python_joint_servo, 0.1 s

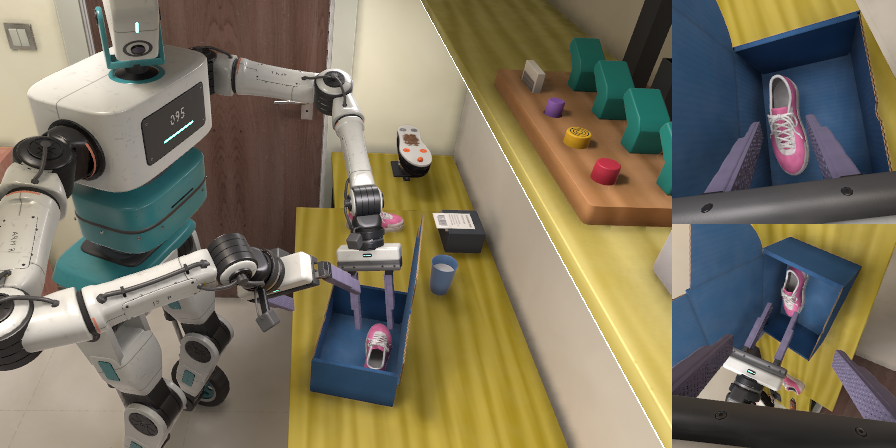R joints 71 60 -70 111 95 -53 -65, 507 -127 250, 32 63 -71, -84 -15 -51, 128. L joints 89 17 -112 76 -90 40 -21, 588 -8 99, 28 -37 -88, -95 -19 -23, 56. Torso joints 387. Base. Camera 756 -836 974, -25 76 -60, 93 35 6
right.servo_j([1.232, 1.051, -1.226, 1.937, 1.659, -0.918, -1.136])
right.gripper.move(0.128)
left.servo_j([1.547, 0.299, -1.963, 1.326, -1.563, 0.691, -0.363])
left.gripper.move(0.056)
torso.move(0.387)
base.move(0.000, 0.000, 0.000)

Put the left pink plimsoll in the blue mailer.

right.servo_j([1.234, 1.050, -1.226, 1.937, 1.657, -0.920, -1.133])
left.servo_j([1.681, 0.418, -2.008, 1.525, -1.577, 0.733, -0.162])
left.gripper.move(0.087)
